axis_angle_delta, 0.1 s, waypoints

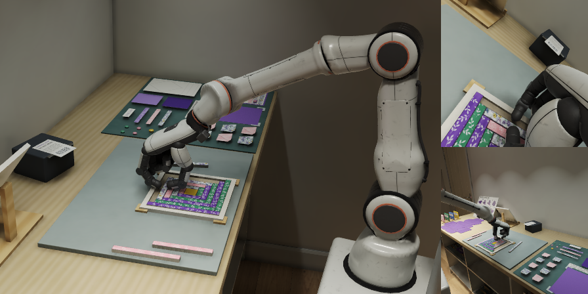R 618 6 25, -1 0 -100, 99 11 -1, 4, tips 24 48 155, 26 81 158, 9 64 89, -14 61 79, -31 60 72. Base. Camera 101 1226 782, 26 -86 -43, -95 -32 6

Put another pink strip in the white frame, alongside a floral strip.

position: 0.0 -0.1 0.8; rotation: -0.07 -0.56 -0.83 0.7; gripper: 1.5; thumb: 0.0 -0.9 0.0; index: -0.2 1.1 -0.1; middle: 0.0 -0.1 0.8; ring: 0.0 -0.3 0.9; little: 0.1 -0.3 0.7
base: 0.0 0.1 0.0
